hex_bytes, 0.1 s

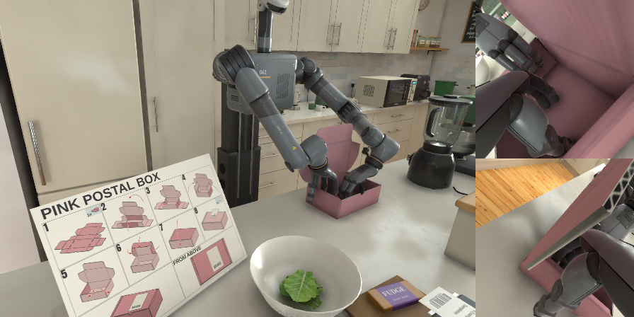R 303 487 948, -5 100 -5, 78 7 63, 55, tips 17 1 125, 26 73 124, 6 72 124, -14 68 121. L 443 515 1000, 0 100 -2, 94 1 35, 61, tips 17 -7 123, 27 -85 125, 6 -85 124, -16 -85 121. Base. Camera 1448, 1 35 94, 100 -2 0

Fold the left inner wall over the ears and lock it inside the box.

80D7F080882280080170680080080080080080080080080080080080080080080080080080060C800800800800800800800800800800800800800800800
